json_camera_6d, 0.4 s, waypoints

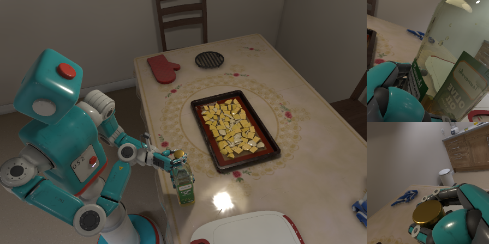R -2 99 793, 84 -27 47, 53 58 -61, 13, tips 10 18 81, 16 40 82, 4 41 82, -7 30 39, -14 28 33. L -1 215 910, 32 81 -48, -95 27 -18, 58, tips 9 0 83, 14 -68 81, 3 -67 83, -8 -68 81, -19 -68 68. Camera 1681, -7 -69 -72
{"right": {"position": [-0.002, 0.099, 0.793], "rotation": [0.106, -0.764, -0.636, 0.533, 0.584, -0.612], "gripper": 0.013, "thumb": [0.010, 0.018, 0.081], "index": [0.016, 0.040, 0.082], "middle": [0.004, 0.041, 0.082], "ring": [-0.007, 0.030, 0.039], "little": [-0.014, 0.028, 0.033]}, "left": {"position": [-0.001, 0.215, 0.910], "rotation": [0.019, -0.517, -0.856, -0.946, 0.268, -0.183], "gripper": 0.058, "thumb": [0.009, 0.000, 0.083], "index": [0.014, -0.068, 0.081], "middle": [0.003, -0.067, 0.083], "ring": [-0.008, -0.068, 0.081], "little": [-0.019, -0.068, 0.068]}}

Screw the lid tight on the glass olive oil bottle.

{"right": {"position": [-0.002, 0.099, 0.793], "rotation": [0.116, -0.755, -0.646, 0.481, 0.611, -0.628], "gripper": 0.000, "thumb": [0.014, 0.053, 0.058], "index": [0.012, 0.023, 0.073], "middle": [0.003, 0.024, 0.070], "ring": [-0.007, 0.029, 0.038], "little": [-0.014, 0.027, 0.034]}, "left": {"position": [-0.001, 0.215, 0.911], "rotation": [0.028, -0.517, -0.855, -0.942, 0.273, -0.196], "gripper": 0.043, "thumb": [0.016, -0.049, 0.070], "index": [0.012, -0.044, 0.083], "middle": [0.003, -0.051, 0.083], "ring": [-0.009, -0.063, 0.082], "little": [-0.019, -0.068, 0.068]}}
